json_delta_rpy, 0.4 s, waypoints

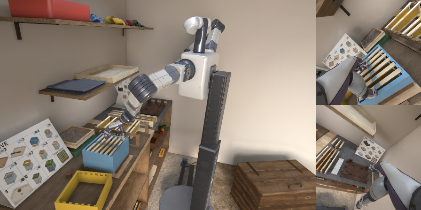R 411 -470 462, 0 0 -100, 100 0 0, 96, tips 15 -12 123, 21 106 124, 4 106 125, -13 107 122, -28 104 102. L 370 429 205, 1 11 -99, -98 -21 -4, 73, tips 15 -5 124, 21 -91 126, 4 -94 125, -13 -94 122, -28 -92 108. Base. Camera -354 1207 835, 46 -81 -36, -86 -51 5

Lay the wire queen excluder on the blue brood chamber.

{"right": {"position": {"x": 0.1, "y": 0.1, "z": 0.0}}, "left": {"position": {"x": 83.3, "y": -27.6, "z": 0.3}, "rotation": {"roll": 0.3, "pitch": -6.0, "yaw": -1.4}, "grip": 0.37, "thumb": {"thumb_x": -0.1, "thumb_y": -20.2, "thumb_z": 0.2}, "index": {"index_x": 0.0, "index_y": 18.9, "index_z": -0.5}, "middle": {"middle_x": 0.0, "middle_y": 20.7, "middle_z": -0.2}, "ring": {"ring_x": 0.0, "ring_y": 19.7, "ring_z": -0.1}, "little": {"little_x": 0.0, "little_y": 18.9, "little_z": 0.4}}, "base": {"forward": 0.0, "left": -0.1, "turn_left": 0.0}}
